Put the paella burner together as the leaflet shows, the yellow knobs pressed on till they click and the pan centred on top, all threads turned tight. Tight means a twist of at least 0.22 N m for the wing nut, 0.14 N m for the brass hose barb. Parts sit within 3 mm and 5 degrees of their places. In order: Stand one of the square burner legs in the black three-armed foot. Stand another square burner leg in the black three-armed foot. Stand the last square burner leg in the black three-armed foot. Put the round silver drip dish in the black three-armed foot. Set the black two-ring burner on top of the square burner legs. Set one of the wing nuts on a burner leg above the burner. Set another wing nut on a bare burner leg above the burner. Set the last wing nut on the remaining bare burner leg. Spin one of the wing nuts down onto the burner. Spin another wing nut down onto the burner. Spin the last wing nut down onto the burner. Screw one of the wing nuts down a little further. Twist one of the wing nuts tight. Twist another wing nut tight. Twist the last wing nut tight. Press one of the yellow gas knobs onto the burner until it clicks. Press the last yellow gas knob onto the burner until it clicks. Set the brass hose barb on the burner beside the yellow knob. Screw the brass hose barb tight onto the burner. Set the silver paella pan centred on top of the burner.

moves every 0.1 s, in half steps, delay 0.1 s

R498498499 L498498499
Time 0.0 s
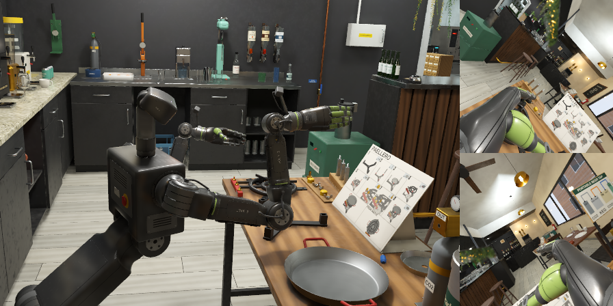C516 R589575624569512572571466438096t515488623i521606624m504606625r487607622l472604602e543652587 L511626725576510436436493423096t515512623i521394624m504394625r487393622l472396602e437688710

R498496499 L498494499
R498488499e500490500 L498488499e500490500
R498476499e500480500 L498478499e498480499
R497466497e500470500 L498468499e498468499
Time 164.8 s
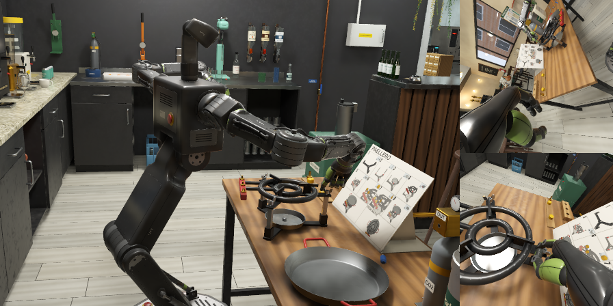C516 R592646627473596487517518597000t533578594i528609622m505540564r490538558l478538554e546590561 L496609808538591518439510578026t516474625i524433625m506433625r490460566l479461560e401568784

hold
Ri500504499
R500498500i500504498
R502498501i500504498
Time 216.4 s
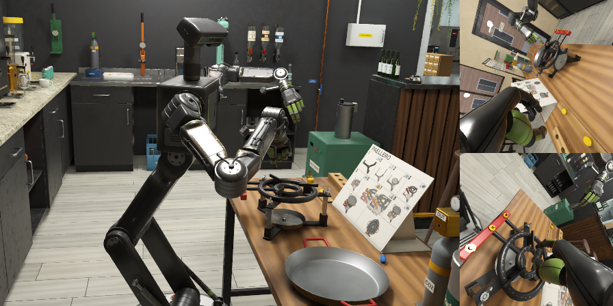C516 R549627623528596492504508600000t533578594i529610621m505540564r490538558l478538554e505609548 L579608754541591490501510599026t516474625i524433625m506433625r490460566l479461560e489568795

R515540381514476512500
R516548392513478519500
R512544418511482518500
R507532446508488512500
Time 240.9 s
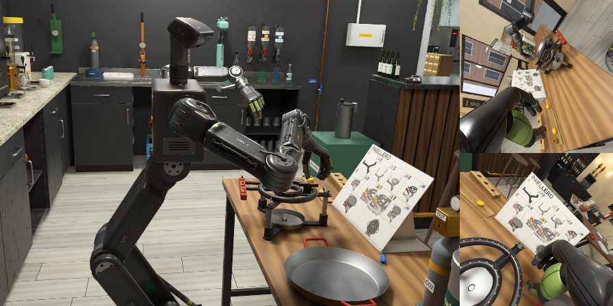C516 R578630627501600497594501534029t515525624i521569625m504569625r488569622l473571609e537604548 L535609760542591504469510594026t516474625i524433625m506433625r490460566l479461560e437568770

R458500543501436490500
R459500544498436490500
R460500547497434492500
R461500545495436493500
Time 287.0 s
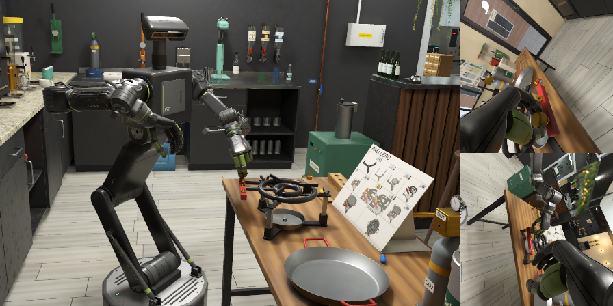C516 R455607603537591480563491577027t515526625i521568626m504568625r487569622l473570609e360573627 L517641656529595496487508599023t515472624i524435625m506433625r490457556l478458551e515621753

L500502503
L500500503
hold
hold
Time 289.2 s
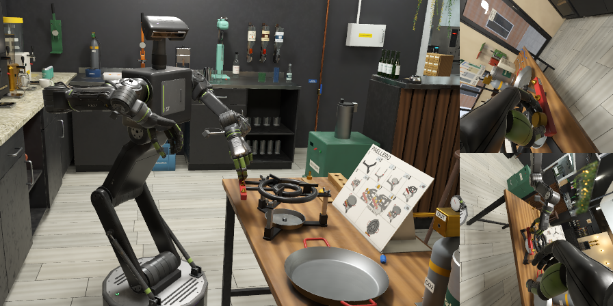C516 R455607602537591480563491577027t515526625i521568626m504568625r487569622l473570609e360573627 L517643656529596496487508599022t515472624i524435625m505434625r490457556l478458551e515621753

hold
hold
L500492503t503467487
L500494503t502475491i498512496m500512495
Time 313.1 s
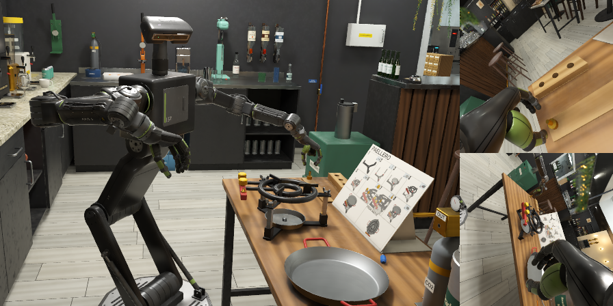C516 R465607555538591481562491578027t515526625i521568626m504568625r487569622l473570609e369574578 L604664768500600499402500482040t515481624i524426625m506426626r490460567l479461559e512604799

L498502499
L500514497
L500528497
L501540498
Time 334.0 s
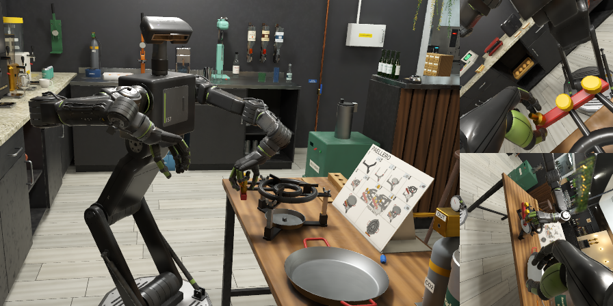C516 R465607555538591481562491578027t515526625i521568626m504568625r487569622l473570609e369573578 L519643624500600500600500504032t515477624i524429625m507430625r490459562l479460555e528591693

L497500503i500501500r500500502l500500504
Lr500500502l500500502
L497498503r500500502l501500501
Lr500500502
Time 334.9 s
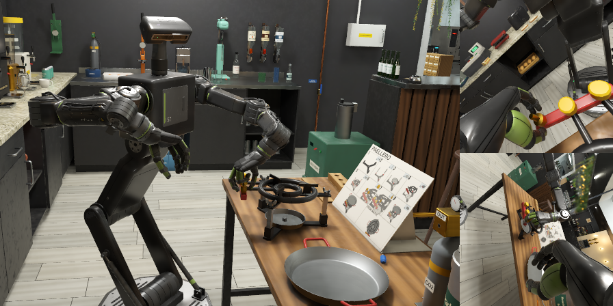C516 R464607555538591481562491578027t515526625i521568626m504568625r487569622l473570609e369573578 L519644623501600501596499528031t515476624i524430625m507430625r490460566l479461559e533591700

L500496506500400500500
L499496504500404500500e535478575
L499496502498414499500
L499498502498422499500e518454537
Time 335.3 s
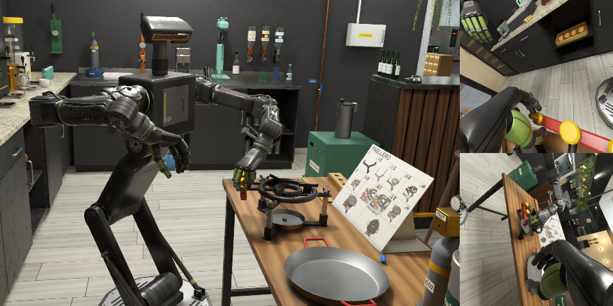C516 R465607555538591481562491578027t515526625i521568626m504568625r487569622l473570609e369573578 L519644624501600501563499578031t515476624i524430625m507430625r490460566l479461559e539590714

L497498503499426502500
L497496503499430502500e505474512
L497496503500428500500e500510506
L499498504500422500500e497534500
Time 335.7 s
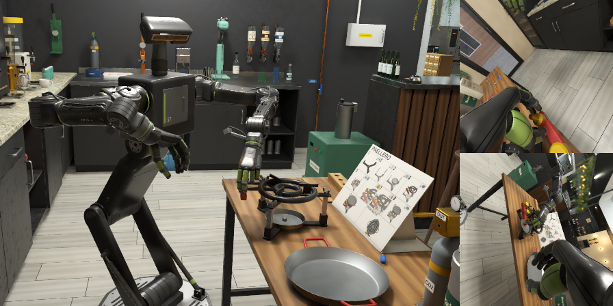C516 R464607555538591481562491578027t515526625i521568626m504568625r487569622l473570609e369574578 L519643624500600501514499599031t515476624i524430625m507430625r490460566l479461559e542581720

L500500503498416499500
L500496500498406499500
L500496500500396500500
L499498502500390500500
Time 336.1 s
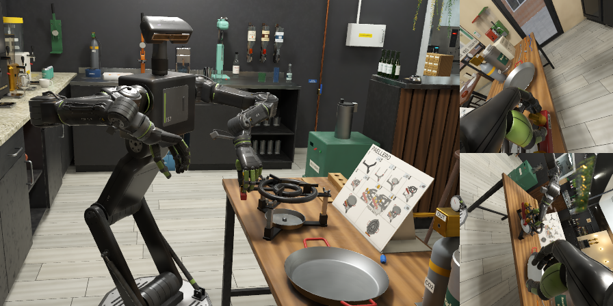C516 R464607555538591481562491578027t515526625i521568626m504568625r487569622l473570609e369573578 L519644624500600500452500588031t515476624i524430625m507430625r490460566l479461559e541587717

L500498503501388498500t500497500i500503500m500504500e458514411
L500498503501402498500t500496500i500504500m500505500
L499496504503422500500t500496500i500504500m500505500
L498498506503452500500t500496500i500504500m500505500
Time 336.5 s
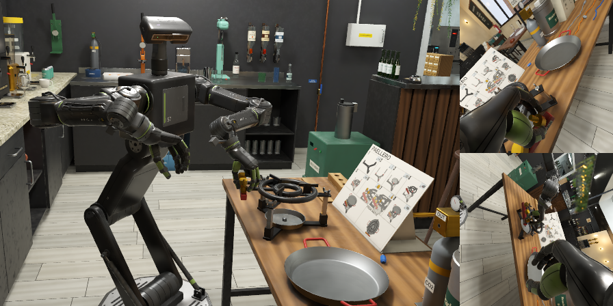C516 R464607555538591481562491578027t515526625i521568626m504568625r487569622l473570609e369573578 L519643624500600499403500526024t515473624i524434625m507435625r490460566l479461559e532592699

Lt500501500i500504500m500505500
Li500504500m500505500
Li500505500m500500499
L499498502500522500500t500499500i500501500m500501499
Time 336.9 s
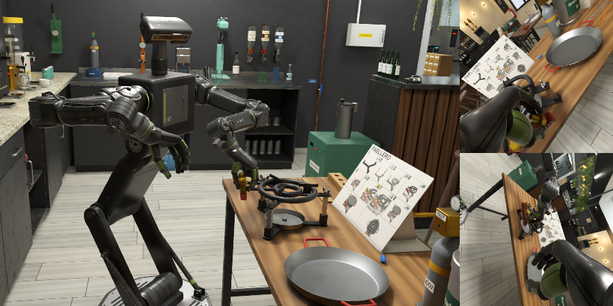C516 R465607555538591481562491578027t515526625i521568626m504568625r487569622l473570609e369573578 L519643624500600500402500518021t515474624i524438626m507438626r490460566l479461559e530593697

L499498502500550500500t501493499i499502499m500504499r500500499l500500499
L499498504500578500500t501488497i499504498m499506498r500500497l500500497e537480558
L499498504500598500500t501485496i499506498m499508497
L497498503500608500500t500485496i499507498r500500497l501500497e538476578
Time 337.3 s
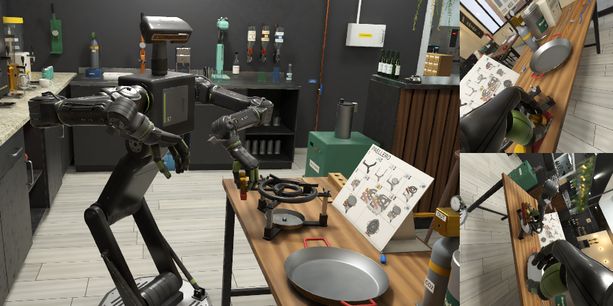C516 R464607555538591481562491578027t515526625i521568626m504568625r487569622l473570609e369573578 L519643624500600500418500557017t516471624i524438625m506439625r490460564l479461558e535591704

L499498502499610502500t500485495i499508497m500508496r500500497l501499498
L497498503499600502500t499485495m500509496l501499498e521474552
L499498504499588502500r500500497l500500498
L499498504499580502500l500500498
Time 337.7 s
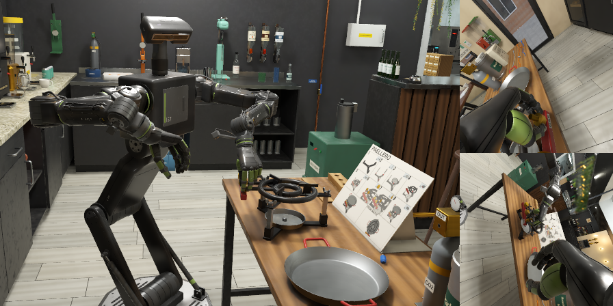C516 R465607555538591481562491578027t515526625i521568626m504568625r487569622l473570609e369573578 L518644624501600501480499598016t516470624i524439625m506439625r490460561l479460555e541586718

L500498503499574502500r500499497l500500498
L500498503499572502500
L500498503500572503500i498507498r500499498l500499498
L500496503500578503500e484550470
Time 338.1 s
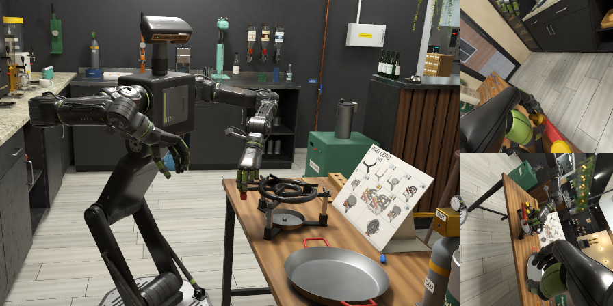C516 R464607555538591481562491578027t515526625i521568626m504568625r487569622l473570609e369573578 L519644624501600500534500594016t516470623i524439625m506439625r490459558l479460553e542585720

L500498503499584502500e474564454
L500498503499592502500r499499499l500499499
L500498503500602500500
L499498504500602500500t499491498i499505499m500506498r500499500
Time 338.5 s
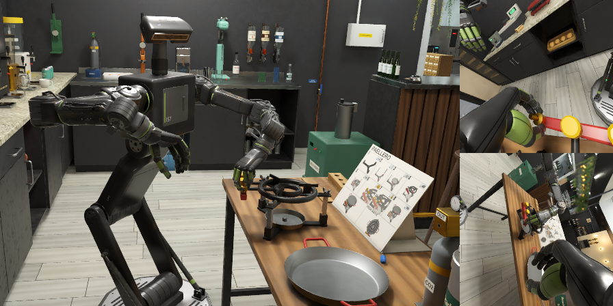C516 R464607555538591481562491578027t515526625i521568626m504568625r487569622l473570609e369573578 L519644624500600500583500555016t516470623i524438625m506439625r490458556l478458551e537595711

L499498504500588500500t500499500i500501500m500501500r501501501l500501500e451478407
L499498504500564500500t500502500i500498500m500498500e459470428
L499498504500532500500t500503500i500496500m500496500
Lt499505500i500494500m500492500r500500501l501500501
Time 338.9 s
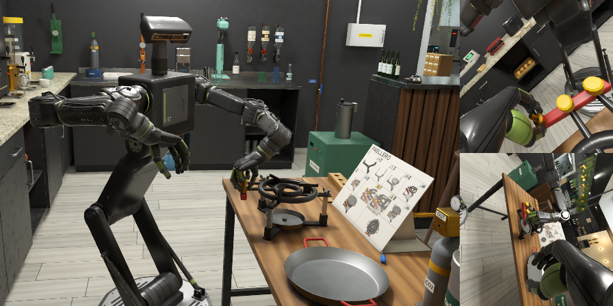C516 R464607555538591481562491578027t515526625i521568626m504568625r487569622l473570609e369573578 L519644624499600500600501502021t517472624i524436625m506437625r491459557l478459551e528591693

L499498504t499505500i500495500m500492500r499501504l501501503
Lt499502500m500495500l501502506
L499498502501490498500r500501506
L499498502501464498500i500499500
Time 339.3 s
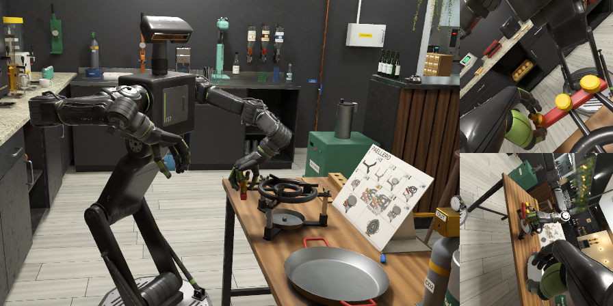C516 R465607555538591481562491578027t515526625i521568626m504568625r487569622l473570609e369573578 L519644624500600500600500502031t516476624i524431625m506430625r490460561l479461555e528591693

L500498503500436497500m501500500r500499503l500500503e542506565
L503498505500410497500r500500502l500500502
L503496505500400500500
L499496504499402502500r500500501l500500501e537478577
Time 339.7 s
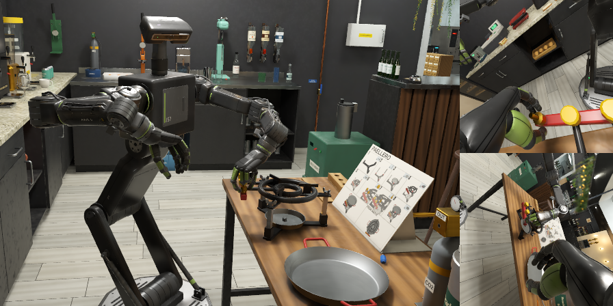C516 R464607555538591481562491578027t515526625i521568626m504568625r487569622l473570609e369573578 L519644624501600501586498551031t515476624i524430625m507430625r490460565l479461559e535592705

L499498502498408499500
L497498500498418499500
L496496502497426500500
L499498504499430502500
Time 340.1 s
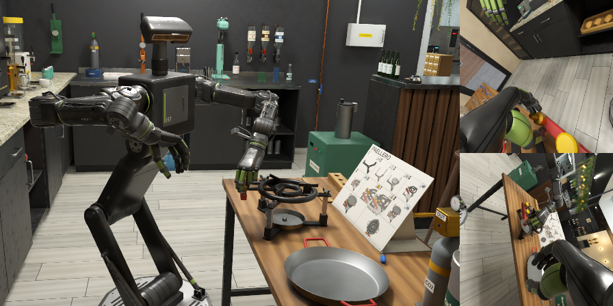C516 R464607555538591481562491578027t515526625i521568626m504568625r487569622l473570609e369573578 L519644624501600501538499592031t515476624i524430625m507430625r490460566l479461559e541586718

L499498504500428500500e500510506
L499498504500420500500e495536496
L500498503498412499500
L502496501498402499500
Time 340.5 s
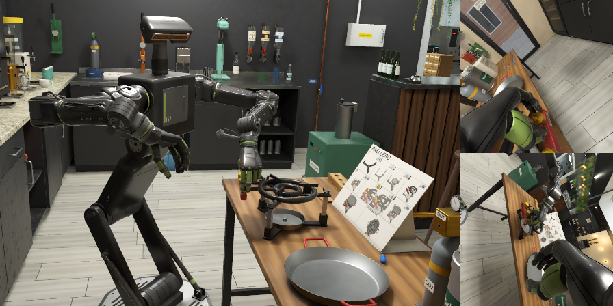C516 R464607555538591481562491578027t515526625i521568626m504568625r487569622l473570609e369573578 L519644624500600501483499599031t515476624i524430625m507430625r490460566l479461559e542586720

L500496500500394500500
L499498502500388500500
L497500503501388498500t500497500i500504500m500504500e455522411
L497498503501404498500m500505500
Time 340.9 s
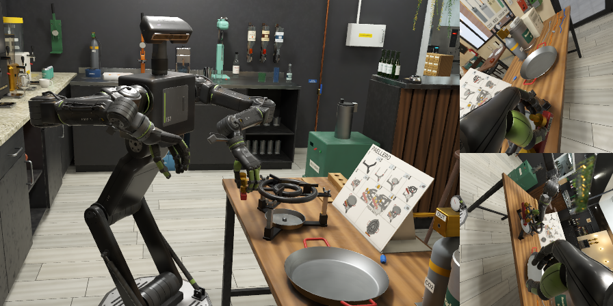C516 R464607555538591481562491578027t515526625i521568626m504568625r487569622l473570609e369573578 L519644624499600500419500558030t515476624i524430625m507430625r490460566l479461559e537591709

L499498504501426498500t500497500i500505500m500505500
L500498506503454500500t500502500i500505500m500505500
L499498504503482500500i500505500m500505500
Li500505500m500505500
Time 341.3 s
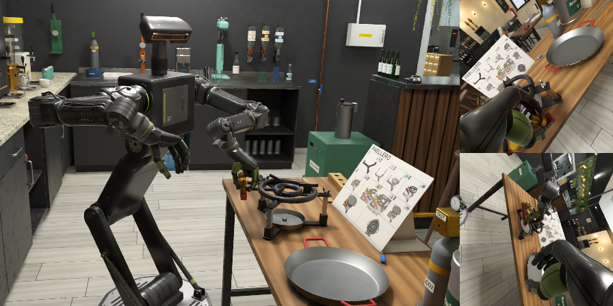C516 R464607555538591481562491578027t515526625i521568626m504568625r487569622l473570609e369573578 L519643624500600500401500516023t515475624i524437625m507437625r490460566l479461559e530594697

L499498504500504500500i500505500m500505500
L500498503500522500500i500505500m499500500e511488512
L499500502500546500500t500496500i499502499m499502499
L497500503500572500500t501490498i499504498m499504498r500500498l500499498
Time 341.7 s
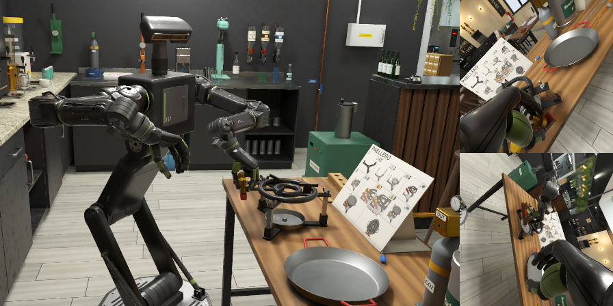C516 R465607555538591481562491578027t515526625i521568626m504568625r487569622l473570609e369573578 L519644624500600500404500527021t515476624i524441626m506440625r490460566l479461559e531594698

L497498503500588500500t501484496i498507497m500507497r500500497l501500497e539480565
L499496504500598500500t501484496i498509497m500507497l501499497
L499496504499600502500i498510496r500500497l501499497
L499498504499598502500t500485496i498512496m500508497r500500497
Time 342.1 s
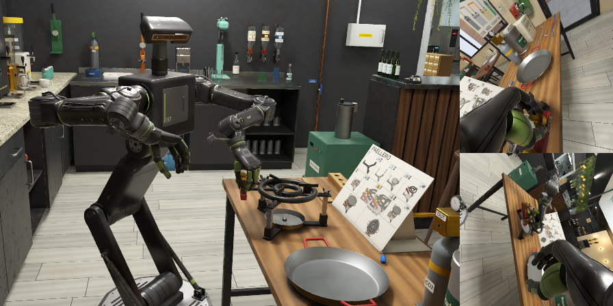C516 R464607555538591481562491578027t515526625i521568626m504568625r487569622l473570609e369573578 L519644624501600501440500580016t516472624i523439626m506442625r490460563l479460556e538590710

L499498504499598502500r500500497l500500498e517470544
L499496504499590502500r500500497l500500498
L500496506499576502500
L500498506499572502500m499509496r500499497l500499498
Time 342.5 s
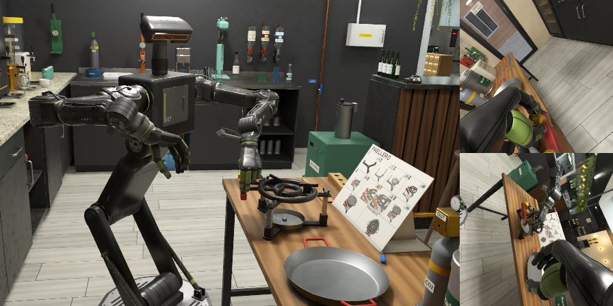C516 R464607555538591481562491578027t515526625i521568626m504568625r487569622l473570609e369573578 L519644624501600500503500600016t516471624i523439626m506441625r491460559l479460554e542585720

L500498506500572500500
L500498506500572500500
L503498505502578501500t499486496r499499499l500499499e479556463
L503498505502588501500
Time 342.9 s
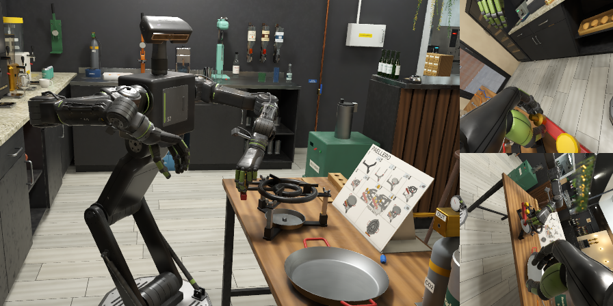C516 R464607555538591481562491578027t515526625i521568626m504568625r487569622l473570609e369573578 L519644623501600500553499585016t516471624i523439626m506442625r491459557l479459552e541588719

L502498507502598501500
L503498505502600501500r500499499
L503498505502592501500t500492498i499507498m500505498
L503498505502576501500t500499500i500501500m500501500r500501500
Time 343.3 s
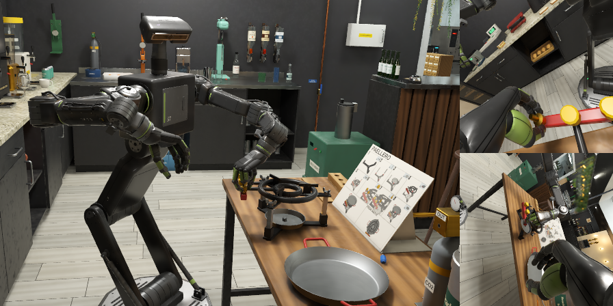C516 R464607555538591481562491578027t515526625i521568626m504568625r487569622l473570609e369573578 L518644623501600500595499531016t516471624i523439626m506441625r490458556l478458551e534594704

L503498505502552501500t500502500i500498500m500498500r500501501e461476438
L502498507500526500500t500504500i500497500m500496500
Lt500507500i500492499m500490499r500500502l500501501
Lt500504501i500492499m500489500r500501504l501502503
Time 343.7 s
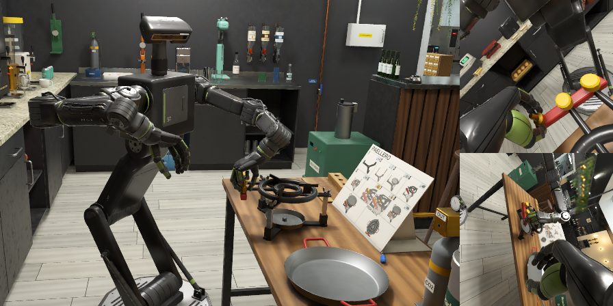C516 R464607555538591481562491578027t515526625i521568626m504568625r487569622l473570609e369573578 L519644624500600499600500500023t516474624i524435626m506437625r490459557l478458551e527591692

Lt499501500i500495499l501503504
Lt499499500i500499500m500498500r500501506l500501505
L499496502500498500500i500501500m500501500
L499498502500478500500r500499503l500500503
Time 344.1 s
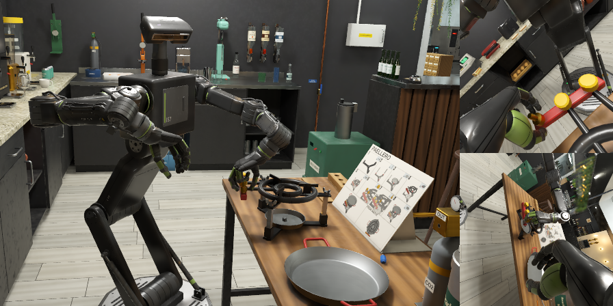C516 R464607555538591481562491578027t515526625i521568626m504568625r487569622l473570609e369573578 L519644624500600500600500500032t515476624i524429625m506429625r490460564l478461557e527591692

L499498504501452498500i500501500r500500502
L499498504501428498500r500500502
L499496504500412500500l500500501e544504583
L497496503500404500500
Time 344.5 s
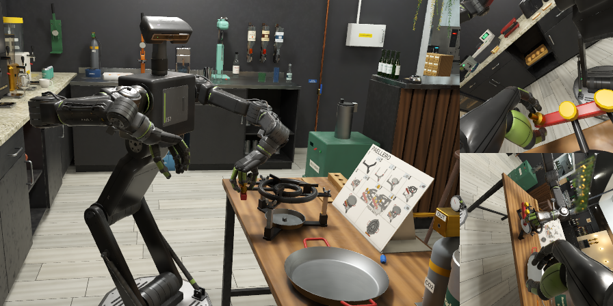C516 R464607555538591481562491578027t515526625i521568626m504568625r487569622l473570609e369573578 L519644624501600501592498539031t515476624i524430625m506430625r490460566l478461559e533593701

L497496503500404500500
L496498502497412500500
L497496500497420500500e519466540
L497496500500426500500e512466523
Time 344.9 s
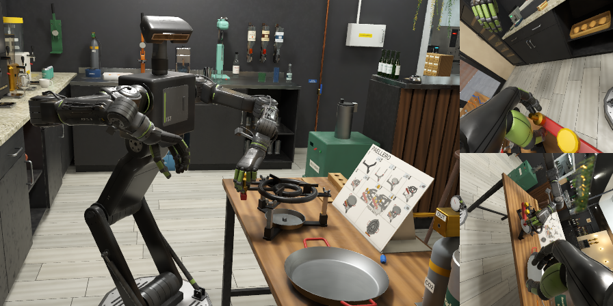C516 R464607555538591481562491578027t515526625i521568626m504568625r487569622l473570609e369573578 L519644624501600501548499588031t515476624i524430625m506430625r490460566l478461559e540591717

L499496502500426500500e505482510
L499498502497424500500
L500500503500420500500
L500496503500414500500
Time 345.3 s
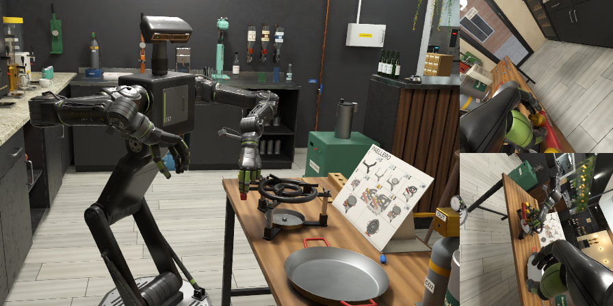C516 R464607555538591481562491578027t515526625i521568626m504568625r487569622l473570609e369573578 L519644624500600501488499599031t515476624i524430625m506430625r490460566l478461559e542586720

L499496502500406500500
L500498500498402499500
L500498500501400498500
L499498502501398498500
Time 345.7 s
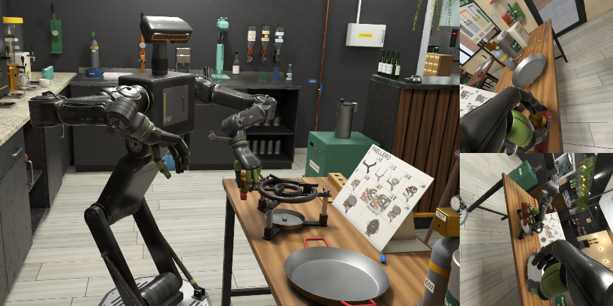C516 R464607555538591481562491578027t515526625i521568626m504568625r487569622l473570609e369573578 L519644624500600500433500575031t515476624i524430625m506430625r490460566l478461559e539589713

L499498504501404498500t500496500i500505500m501505500e457514424
L499500504501422498500
L499498504503444500500t500496500i500505500m500505500
L499498504503470500500t500497500i500505500m500505500
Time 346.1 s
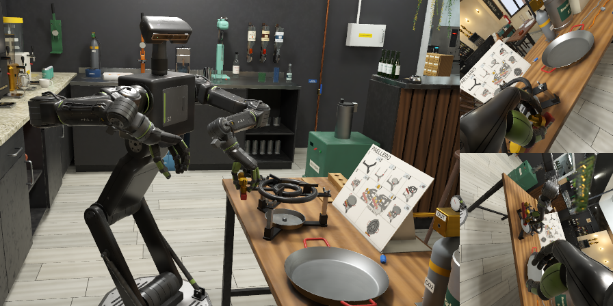C516 R464607555538591481562491578027t515526625i521568626m504568625r487569622l473570609e369573578 L519644623500600499402500521024t515473624i524435625m507434625r490460566l478461559e531593698

Lt500497500i500505500m500505500
Lt500501500i500505500m500505500
L499498504500510500500i500505500m500500499
L497500503500532500500t500496499i500501499m500502499
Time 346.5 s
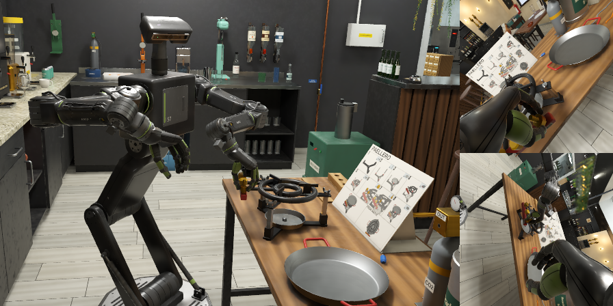C516 R464607555538591481562491578027t515526625i521568626m504568625r487569622l473570609e369573578 L519643623501600500401500515020t515474624i524440626m507438626r490460566l478461559e529594696

L497500503500558500500t501488497i499503498m500505498r500500498l501500499
L497498503500582500500t501486497i498506498m499507498r500500497l501499497e538478557
L500496503499594502500t500486496i498508497m499508497r500500497
L500496503499600502500t500485496r500500497l501500497
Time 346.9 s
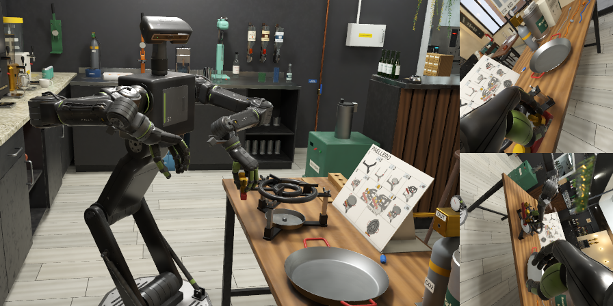C516 R464607555538591481562491578027t515526625i521568626m504568625r487569622l473570609e369573578 L518644623501600501418500557016t516471624i523440625m506438625r490460564l479460557e534592703

L500496503499600502500t500483495i499509497m500509496r500500497l500500498e529482567
L500496503499600502500r500500497l500500498
L500498503499594502500t499483495r500500497l500500498e516468537
L500496503499584502500r500500497l500499498
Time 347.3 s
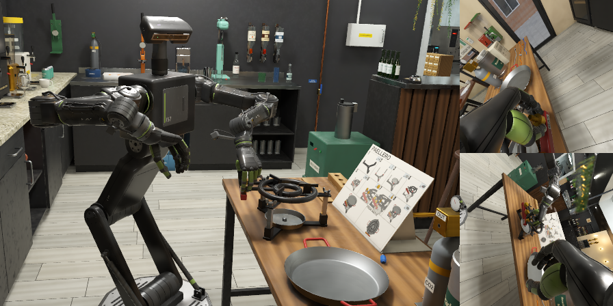C516 R464607555538591481562491578027t515526625i521568626m504568625r487569622l473570609e369573578 L518644624500600501477499597016t516470624i524440625m506439625r490460560l479460554e541588717

L502496504499576502500
L503496503499572502500
L503496503499572502500r500499498l500499498
L502496501499574502500e485546474
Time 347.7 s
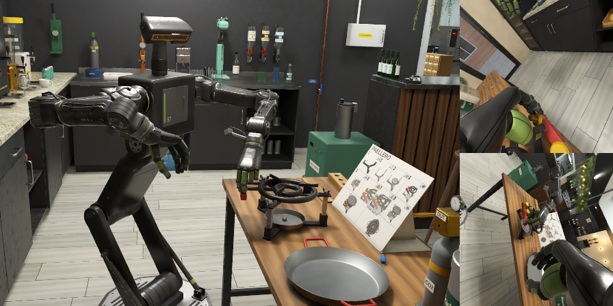C516 R464607555538591481562491578027t515526625i521568626m504568625r487569622l473570609e369573578 L518644624501600501532499595016t516470624i524440625m506439625r490460558l479459553e542585720

L502496501499580502500e477556456
L503498503500590503500t498483495r499498499
L502498501500600503500
L502498501499602502500t498485495i498508497
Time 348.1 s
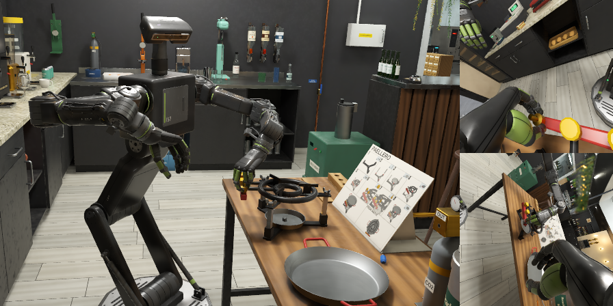C516 R464607555538591481562491578027t515526625i521568626m504568625r487569622l473570609e369573578 L518644624500600501586499550016t516470624i524440625m506439625r490458556l478458551e536594707

L502498501499592502500t499493498i499504499m500504499e449476403
L500496500500576500500t500501500i500499500m500499500r501501500
L499496502500550500500t500502500i500498500m500498500
Lt499504500i500497500m500496500
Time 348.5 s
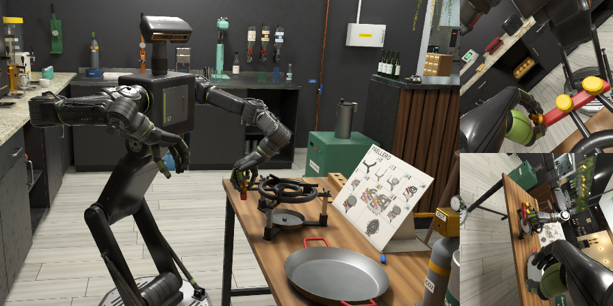C516 R464607555538591481562491578027t515526625i521568626m504568625r487569622l473570609e369573578 L519644624500600500600500498019t518472624i524438626m506437625r491459556l478458551e527591691

Lt498506500i500492500m500493500r500501502l500501502
Lt498506500i500491500r499501506l500501503
Lt498502500i500495500r499501505l501503504
Ll501501505
